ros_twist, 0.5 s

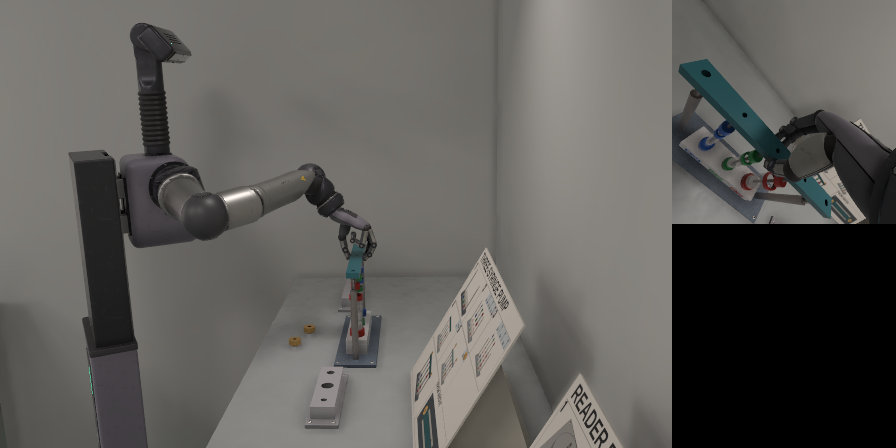R 414 -354 207, 0 0 -100, 87 -49 0, 23, tips 12 21 104, 20 56 105, 5 57 105, -8 36 47. Base. Camera -210 -1712 604, 38 90 -21, 92 -40 -4

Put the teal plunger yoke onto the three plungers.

twist: {linear: {x: 0.001, y: 0.001, z: -0.025}, angular: {x: 0.00, y: 0.00, z: 0.00}}
gripper: {position: 0.008}
thumb: {thumb_x: 0.000, thumb_y: 0.000, thumb_z: 0.000}
index: {index_x: 0.000, index_y: 0.000, index_z: 0.000}
middle: {middle_x: 0.000, middle_y: 0.000, middle_z: 0.000}
ring: {ring_x: 0.000, ring_y: 0.000, ring_z: 0.000}
cmd_vel: {linear: {x: 0.000, y: 0.000}, angular: {z: 0.000}}
